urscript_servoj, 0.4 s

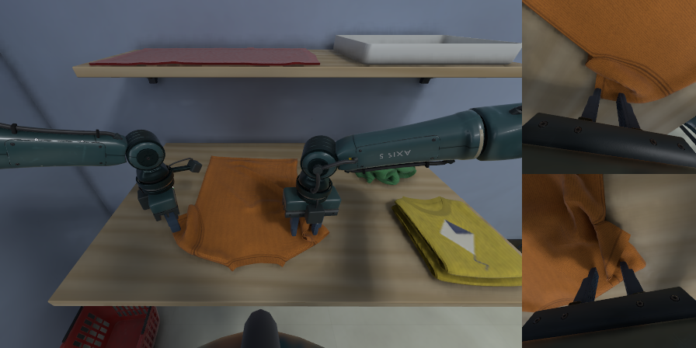R joints 107 30 -116 108 -81 69 -110, 418 -105 799, 0 0 -100, 6 -100 0, 40. L joints 111 46 -123 107 99 -69 -8, 442 217 799, 0 -1 -100, -90 -44 0, 29. Torso joints 265. Base. Head 0 38. Camera 116 0 1205, 79 0 -62, 0 -100 0
servoj([1.8602, 0.5246, -2.0255, 1.8895, -1.4187, 1.2081, -1.9184]) # right
rq_move(162) # right
servoj([1.9299, 0.7995, -2.1403, 1.8714, 1.7331, -1.2069, -0.1435]) # left
rq_move(188) # left
set_torso([0.265])
set_base([0.000, 0.000, 0.0000])
set_head([-0.0015, 0.6633])

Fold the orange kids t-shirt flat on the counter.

rq_move(205) # right
set_head([-0.0015, 0.6616])
